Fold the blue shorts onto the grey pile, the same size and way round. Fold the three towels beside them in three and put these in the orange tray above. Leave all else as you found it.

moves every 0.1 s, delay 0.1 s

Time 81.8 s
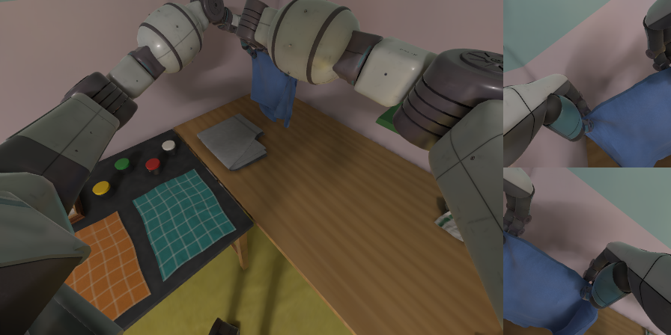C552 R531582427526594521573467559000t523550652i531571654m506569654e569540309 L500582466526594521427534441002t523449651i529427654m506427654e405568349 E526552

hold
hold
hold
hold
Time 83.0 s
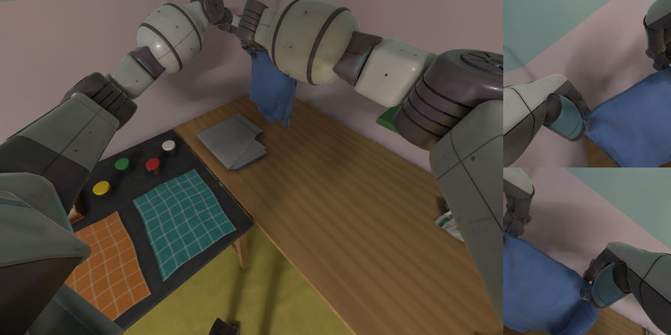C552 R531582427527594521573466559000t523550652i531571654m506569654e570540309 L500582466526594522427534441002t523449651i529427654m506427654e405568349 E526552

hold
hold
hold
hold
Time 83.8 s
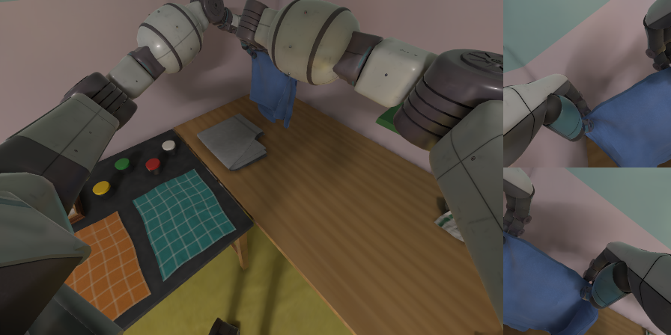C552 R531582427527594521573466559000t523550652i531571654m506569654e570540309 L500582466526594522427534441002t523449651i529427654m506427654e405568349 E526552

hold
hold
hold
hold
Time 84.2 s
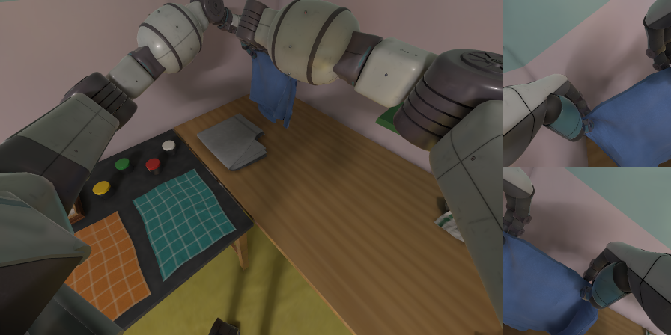C552 R531582427527594521573466559000t523550652i531571654m506569654e570540309 L500582466526594522427534441002t523449651i529427654m506427654e405568349 E526552

hold
R500500499 L500500499
R501502498500498500500 L500502498
R502506496500495500500 L501505496500500499500
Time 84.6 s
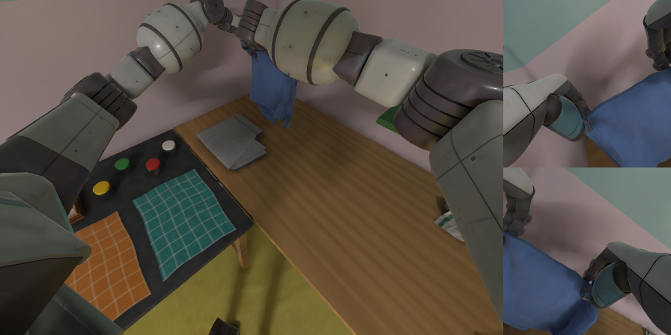C552 R531582427527594521573466559000t523550652i531571654m506569654e570540309 L500582465526594522427534441002t523449651i529427654m506427654e405568349 E526552

R502509493501492500500 L502509494
R502512491501490500500 L502511492
R501514490501488499500e527505490 L500514491501500499500
R499515489500487499500e527505489 L498515490
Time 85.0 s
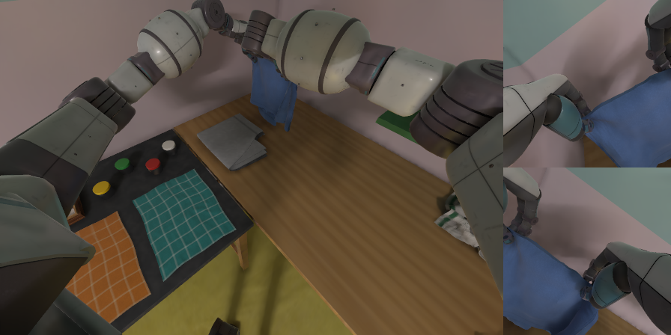C552 R532586424524594525565465567000t524551652i531571654m506569654e577542306 L500586463527594522427534441002t523449651i529427654m506427654e403570348 E526552

R496515489500486500500e527506489 L496515489
R494515488501486500500e525508489 L494515489500500499500
R493515489501487500500e521507490 L491515490
R491513490501488500500 L489513490501500499500
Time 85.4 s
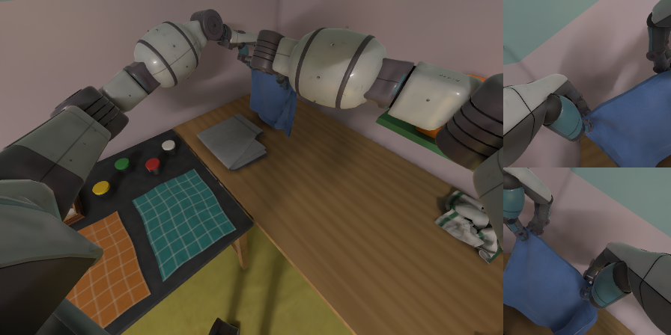C552 R530592420520593531551463578000t524551652i531571654m506569654e587545302 L499592459528593523428536441002t523449651i529427654m506427654e398574345 E526552

R489513490500489500500 L488513491501500499500
R489511492500491500500 L487511492
R490507494500493500500 L489507495
R492506495500494501500 L491505496500500499500
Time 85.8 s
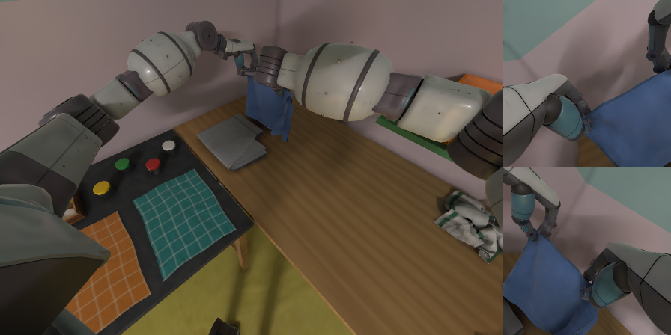C552 R526597417516593534540463584000t524551652i531571654m506569654e592548299 L494597456529593524428537441002t523449651i529427654m506427654e391577341 E526552

hold
hold
Rm500492496
hold
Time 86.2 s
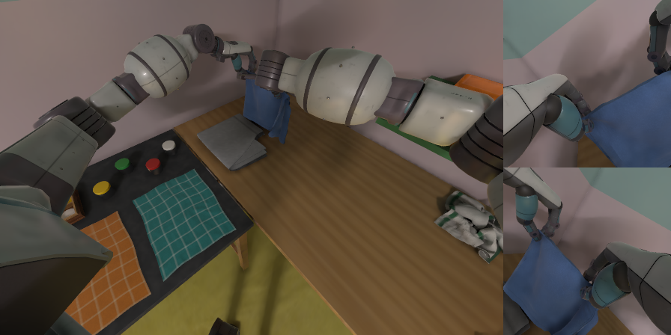C552 R524598416514593534536463585000t524551652i531571655m506569654e594549299 L492598455529593524429538441002t523449651i529427654m506427654e389577340 E526552

hold
L499500500
hold
hold
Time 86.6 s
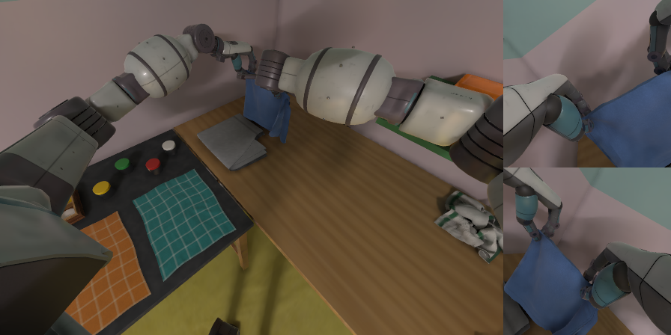C552 R524598416514593534537463585000t524551652i531571655m505569653e594549299 L492598455529593523429538441002t523449651i529427654m506427654e389577340 E526552

hold
hold
hold
hold
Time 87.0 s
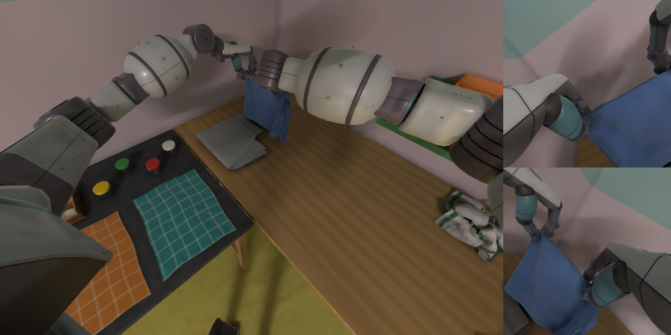C552 R524598416514593534537463585000t524551652i531571655m505569653e594549299 L492598455529593523429538441002t523449651i529427654m506427654e389577340 E526552

hold
hold
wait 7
R497502498 L497502499
R493505497501500499500 L493505497
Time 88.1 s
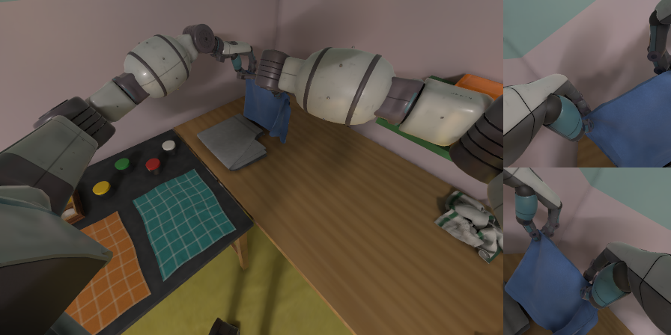C552 R524598416514593534537463585000t524551652i531571655m505569653e594549299 L492598455529593523429538441002t523449651i529427654m506427654e389577340 E526552

R489509495 L489508495501500500500e488500494
R486510494 L485510494e485500492
R483512492501500500500 L482512493501501499500e482501489
R481513491501499499500e491505504 L480514491501501499500
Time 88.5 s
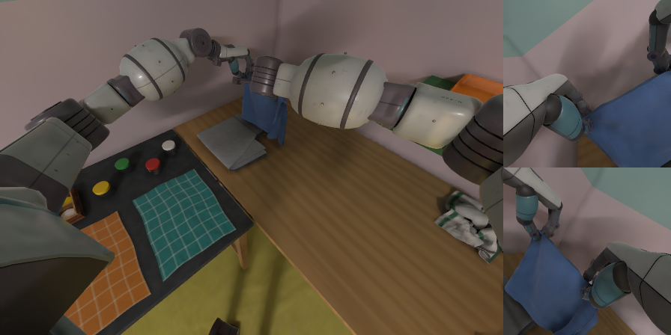C552 R521600415515592535536462585000t524551652i531571655m505569653e592551299 L489600453529593524429538441002t523449651i529427654m506427654e385577337 E526552

R480514490e490506504 L479513491
R479512490501500499500e488506505 L479513490
R478512489e487508505 L477511490501500499500
R478512489501500500500e488508505 L477512489
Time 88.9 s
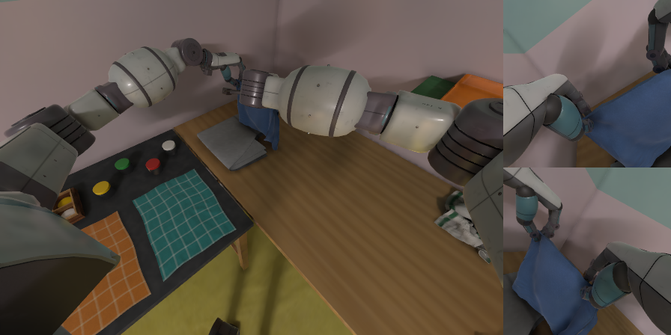C552 R512606411516592536535460585000t524551652i531571655m505569653e588553301 L481606450530592525428539442002t523449651i529427654m506427654e377578333 E526552

R478511488e488508504 L477511489
R479512487e488508504 L479511488500500499500
R480512488501501499500 L480511488
R481513487 L480514488
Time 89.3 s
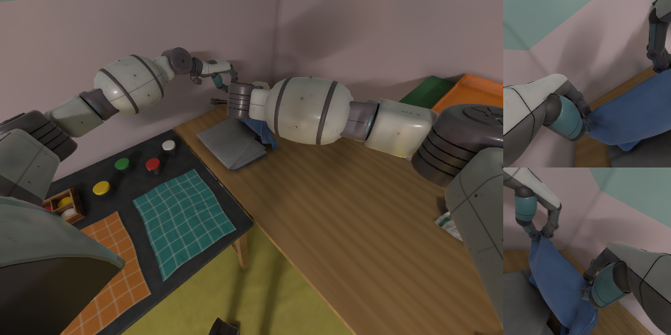C552 R504611406516591537536460584000t524551652i531571655m505569653e583557303 L472611445531591526429541442002t523449651i529427654m506427654e369577326 E526552

R482515487500502499500 L482514488
R484515486500502500500 L483515487
R484516486500503500500e487520500 L484516486500500499500
R485516486500503500500e487530497 L484517486
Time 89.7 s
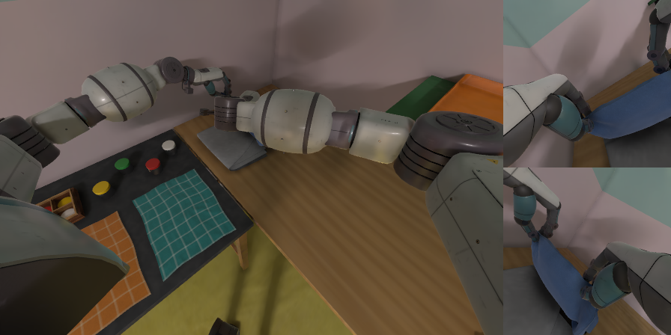C552 R496617401517591538537459583000t524551652i531571655m505569653e578561304 L465617440531591526429541442002t523449651i529427654m506427654e362576321 E526552

R484518486500503500500e485537495 L484517486
R484518486501503499500e486539493 L484518486
R485518486501503499500e485538492 L484518487501500500500
R485518486501503499500e484536492 L485518486
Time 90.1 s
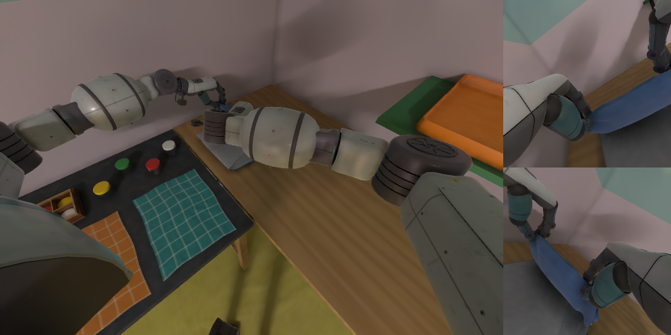C552 R490623396519591537541458581000t524551652i531571655m505569653e572575302 L459624434532591526429541442002t523449651i529427654m506427654e356575315 E526552

R485518486501503500500e484529493 L485518487
R485518486501503500500e483528492 L485518487
R486518487500504500500e481529491 L485518487
R485519487500504500500e479527492 L485518487
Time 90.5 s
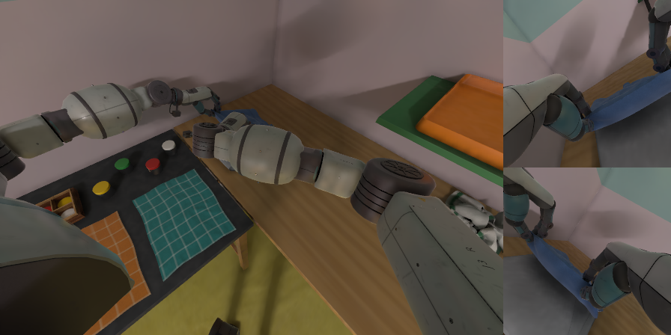C552 R485631390520590538544457579000t524551651i531571655m505569653e566587299 L453631429532591527429542443002t523449651i529427654m506427654e352574310 E526552

R485519487500505500500e479519495 L486518487
R486518487500505499500e480515496 L486518488
R487516488500505499500e480519493 L487518488
R489516490500504500500e481525489 L488516490
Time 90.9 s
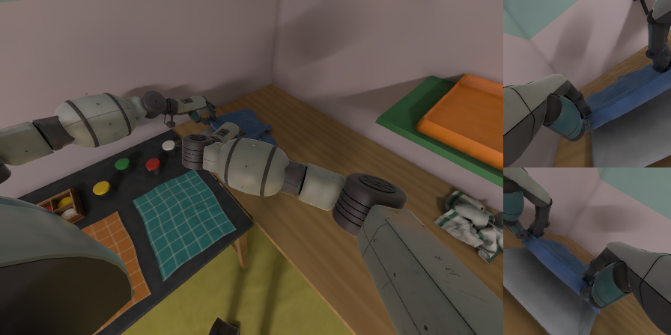C552 R480637386522591536548458577000t524551652i531571655m505569653e558596297 L448637424532591527430542443002t523449651i529427654m506427654e348573306 E526552

R491512492500503500500 L491511492
R493509494500503500500 L494509494
R497504497 L497504497
hold
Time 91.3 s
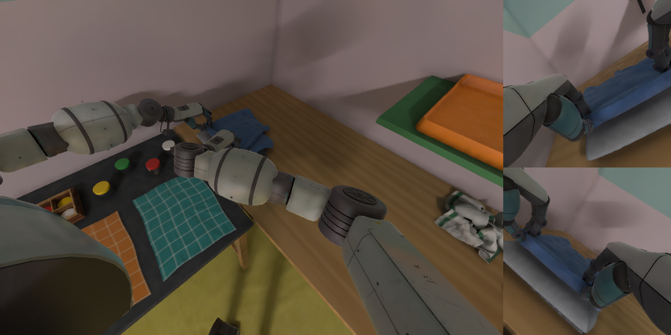C552 R475643382525590535552457574000t524551652i531571655m505569653e551603294 L443643421532591527430542443002t523449651i529427654m506427654e346574303 E526552

hold
L500500500
hold
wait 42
R499501498500501500500 L498501499500500499500
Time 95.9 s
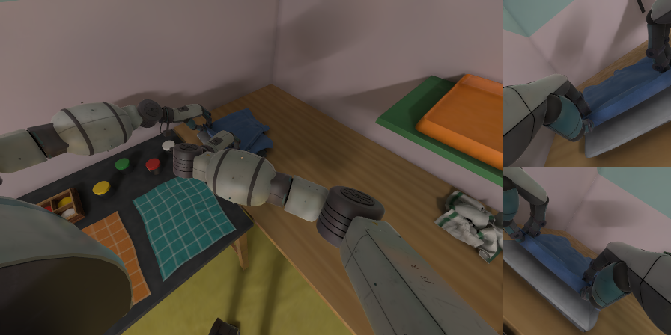C552 R475644382525590535553457573000t524551652i531571655m505569653e551603293 L443644420532591527429542443002t523449651i529427654m506427654e346574302 E526552

R497502497 L497502498
R496503496501503499500 L496503497501500499500
R495503496501504499500 L495503497501500499500
R494503495501505499500 L494504495501500498500
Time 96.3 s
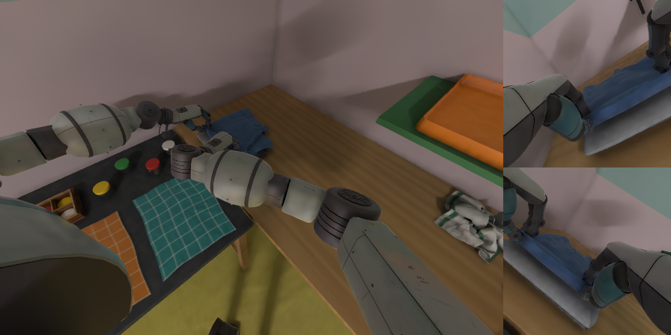C552 R474644381526590535555456571000t524551652i531571655m505569653e549604293 L442644419533590528430543443002t523449651i529427654m506427654e346575301 E526552

R494504495502505499500e484511495 L494504495501500498500
R493504495502505498500e483514492 L494505495501500498500m500510496
R494504495501504499500e484514492 L495504496501500499500
R496502496501504499500 L495503496501500499500i500520493
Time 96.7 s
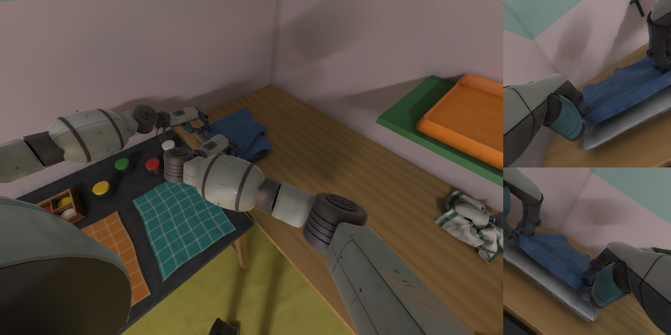C552 R471646379530589535558454567000t524551652i531571655m505569653e543607291 L440646418536589529431546444002t523449651i529427654m506427654e345578298 E526552

R497503497 L497502497i500520492
L498503498
Lt502475489
hold
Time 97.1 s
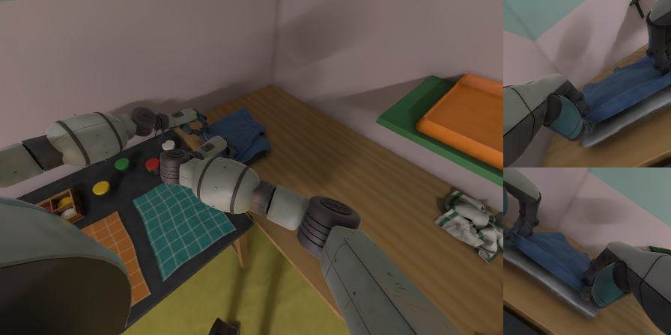C552 R471646378531588535560453565000t523551652i531571655m505569654e540609290 L439646417537588529432547444002t523450652i531428655m506427655e344580296 E526552

hold
hold
R499499499500501500500t501523490i498481492 L499498499t501477490i499519492
R498497499t500514495i498488495m501496498 L498497499t500487495i499513495m500506497
R497496498t499497500i498499499m501504500 L498495499501500500500t499503500i499501499m500499499
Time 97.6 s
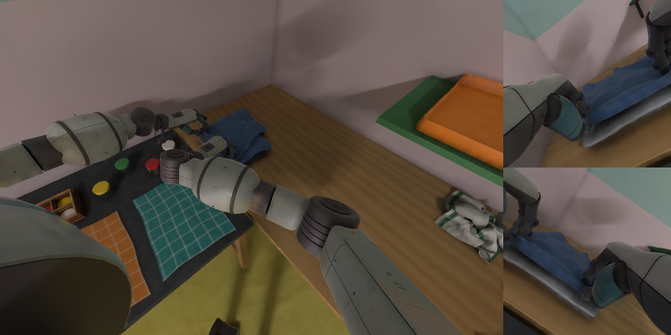C552 R470646378532588535560453565000t523551652i531571655m505569653e540609290 L439646416536588529432547444002t523450652i531428655m506427654e344579295 E526552

R498495498499501500500t498493502i499501500m500503501 L498495499t498507502i499499500m500499500
R499495498t498489502i500505501m500506501 L498495498t498511501i499495500m500496500
R499495499i500504501m500503501 L497495499t498508501i500497500m500498500
R498496499t500494500i500505500m500504500 L498495498t499507500i500495500m500495500
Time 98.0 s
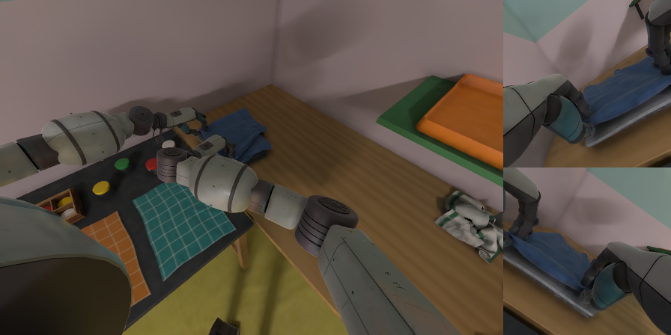C552 R470644377532589534561454564009t522544653i530573655m506574654e539609291 L438644416536588530431547445012t522457653i530426655m505425654e343578295 E526552

R498495499t500500499i500500499m500500499 L499495499t500501500i500499500m500499500e498494500
R498495499t500498500i500503500m500503500 L499495499t500503500i500496500m500496500e498493500
R498495499t500495500i500506500m500506500 L498495499t501505500i500494500m500494500e498495500
R499497499t500491500i500509500m500509500 Lt500509500i500491500m500491500e498497499
